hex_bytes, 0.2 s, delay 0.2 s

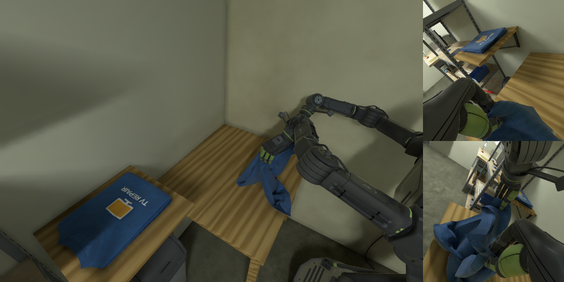R 403 634 831, -15 98 -15, -79 -21 -58, 1, tips 14 36 125, 21 52 126, 4 53 126, -12 47 122, -28 49 109. L 229 635 705, -19 97 11, 90 13 42, 2, tips 15 -36 125, 22 -52 126, 4 -52 126, -13 -47 122, -28 -49 110. Base. Camera 1745, -1 60 80, 100 2 0

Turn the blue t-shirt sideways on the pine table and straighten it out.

8418A26FD7697EA906FFF8008008008008008008008008008008008008008008008E976671E84086D916FFF800800800800800800800800800800800800800800800800800800
